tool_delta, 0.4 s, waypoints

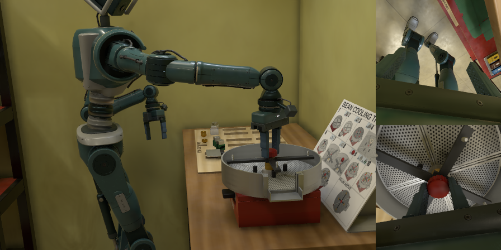R 216 372 1148, 0 100 1, -75 0 -66, 36. L -171 512 1877, 7 97 -23, 66 -22 -72, 110. Base. Camera 549, -1 24 97, 100 5 0

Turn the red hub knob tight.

R500499500499500607490 L500500500 B500500500
